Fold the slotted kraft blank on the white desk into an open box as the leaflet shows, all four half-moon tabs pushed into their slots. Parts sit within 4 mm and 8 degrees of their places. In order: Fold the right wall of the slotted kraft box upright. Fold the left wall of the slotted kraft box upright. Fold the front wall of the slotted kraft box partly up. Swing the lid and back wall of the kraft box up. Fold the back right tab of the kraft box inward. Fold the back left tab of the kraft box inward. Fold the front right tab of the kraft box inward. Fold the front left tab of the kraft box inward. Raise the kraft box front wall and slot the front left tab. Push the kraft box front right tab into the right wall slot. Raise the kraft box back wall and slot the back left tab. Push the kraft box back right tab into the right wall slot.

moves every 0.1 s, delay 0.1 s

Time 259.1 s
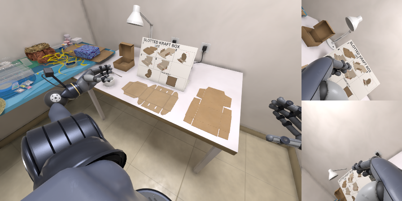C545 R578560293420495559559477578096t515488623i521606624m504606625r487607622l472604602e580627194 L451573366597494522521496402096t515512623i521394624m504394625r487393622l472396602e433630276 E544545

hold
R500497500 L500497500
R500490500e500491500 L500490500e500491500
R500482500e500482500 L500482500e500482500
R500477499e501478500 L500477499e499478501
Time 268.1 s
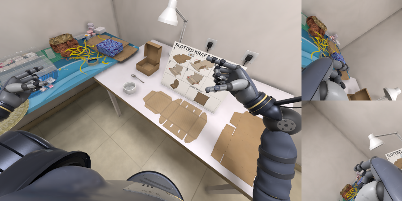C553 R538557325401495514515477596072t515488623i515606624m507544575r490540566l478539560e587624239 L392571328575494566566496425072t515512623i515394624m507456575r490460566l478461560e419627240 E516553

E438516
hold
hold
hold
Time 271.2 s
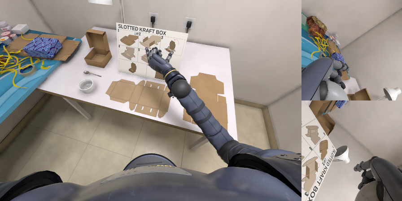C558 R508592370513501599402487513072t515488623i515606624m507544575r490540566l478540560e577623269 L365569287548494588588496452072t515512623i515394624m507456575r490460566l478461560e421625213 E495558

R497543487454507525500e506492516
R504526491460512522500e506490519
R509514494465515519500e506488520
R512507495469518518500e507488519
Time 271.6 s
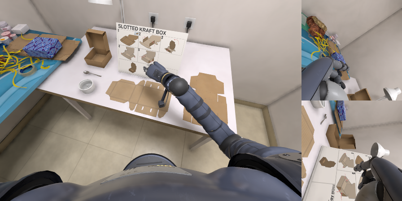C558 R504616364505570572414467539072t515488623i515606624m507544575r490540566l478540560e579620275 L365569287548494588588496452072t515512623i515394624m507456575r490460566l478461560e420625213 E495558

R513502496472520516500e507488519
R513499495475520514500e506488518
R513498494477521513500e506488516
R512497494478521512500e505488515
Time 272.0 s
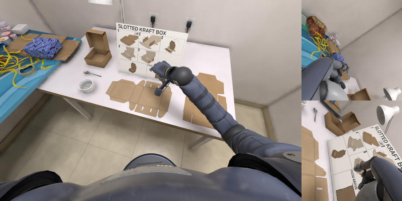C558 R510619360500594535438473574072t515488623i515606624m507544575r490540566l478540560e582615283 L365569287548494588588496452072t515512623i515394624m507456575r490460566l478461560e421625213 E495558

R512495494480520510500e505488514
R512494494483520508500e505489513
R512494495485519507500e504490511
R511494495486518506500e504490510
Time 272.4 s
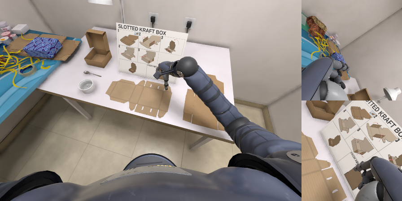C558 R515618356491599507468490594072t515488623i515606624m507544575r490540566l478540560e585610288 L365569287548494588588496452072t515512623i515394624m507456575r490460566l478461560e421625213 E495558

R510494495488516505500e503490509
R509494496490514504500e503492508
R508495496492512503500e502493507
R507495497493511502500e502494506
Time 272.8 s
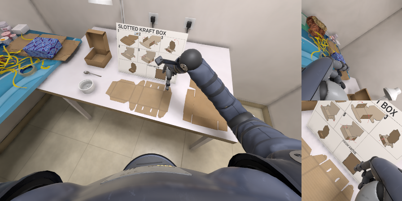C558 R519615354482598492493507599072t515488623i515606624m507544575r490540566l478540560e586606292 L365569287548494588588496452072t515512623i515394624m507456575r490460566l478461560e421625213 E495558

R505496497495508501500e501495505
R504497498497506500500e501496504
R502499499498504500500
hold
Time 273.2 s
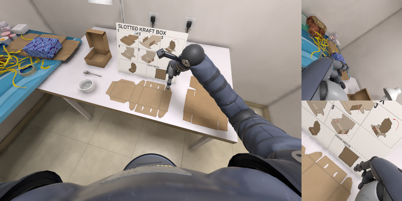C558 R521613352479597487506514599072t515488623i515606624m507544575r490540566l478540560e587604294 L365569287548494588588496452072t515512623i515394624m507456575r490460566l478461560e420625213 E495558

hold
R496517514t500502500i500499500 L501501502502504506500t500498500i500501500
R492535528t500510502i500491502 L504502505504508513500t500495501i500504501
R490544533499499500500t500509501i500491501 L507503510504509515500t500494501i500505501
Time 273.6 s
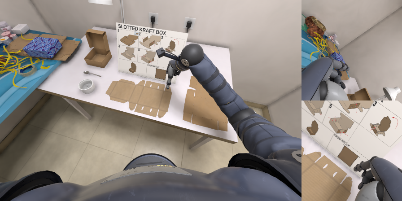C558 R521616355478597487507515599071t515488623i515605624m507544575r490540566l478539560e586605295 L365569287550494586587499450071t515512623i515395624m507456575r490460566l478461560e420625214 E495558

R491546532t500507501i500492501 L510505514504509515500t500493502i500507502m500500499
R494547529m500500499 L515507516504510515500t500490502i500511502m500500497r500500498l501500498
R496546523t500512501i500488501m500500497r500500498l501500498 L519509519504510515500t500499500i500502500m499500500r499500500l501500500
R498529513t500502500i500497500m500500499r500500499l501500500 L522511523504509515500r500500501
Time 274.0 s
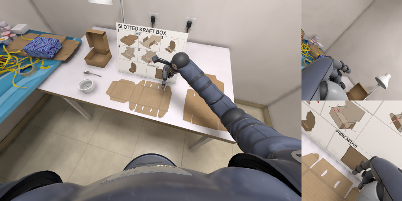C558 R517635368479596485506517598056t515498625i515595625m507544575r490540566l478540560e580607295 L370572292562502578576522439058t515503625i515404626m507456574r490460566l479460559e418626219 E495558

R499510504t500509501i500491501m500500498r500500498l500500499 L525513527504509515500m500500501r500500501
R500501501t500495499i500506499m500500501r500500501l500500501 L528514529504509515500
L531515531503509515500
L533516533503509515500
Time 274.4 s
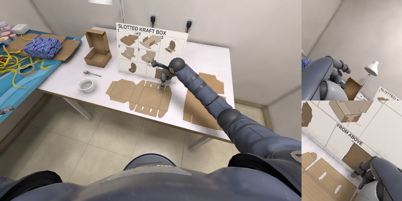C558 R517643372478597485506516598045t515505625i515587626m507544573r490540565l479540559e578608294 L381578303571513569559542431060t515504624i515402625m506456574r490460566l479461560e421628226 E495558

L533517535504509515500
L533517535504509515500e500500506
L534517535504509514500e491497494
L534519534503508513500e492498500
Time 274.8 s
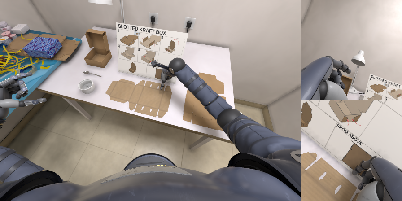C558 R517643372478597486506516598054t515499624i515594625m507544574r490540566l479539559e578608294 L396585318576526560538557427060t515505624i515402625m506456574r490460566l479461560e422628232 E495558

L534519534503507513500
L535518535503507513500
L535518535503508513500
L534519535503508512500
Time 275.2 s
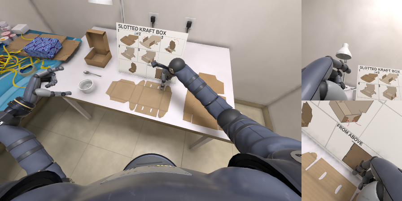C558 R517643372479597486506516598054t515499624i515594625m507544574r490540566l479540559e578609294 L412594333576539552516566427060t515505624i515402625m506456574r490460566l479461560e421628236 E495558

L534519534503507512500
L534519534504507513500
L534519535504507513500e493494521
L534520535503507513500e491492522
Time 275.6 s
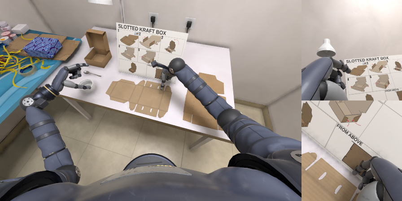C558 R517643372479597486506516598054t515499624i515594625m507544574r490540566l479540559e578608294 L429604350573552544491572431060t515505624i515402625m506456574r490460566l479461560e421626249 E495558

L533521534503508513500
L533521534503508513500
L533522534504508514500
L533522534504508515500
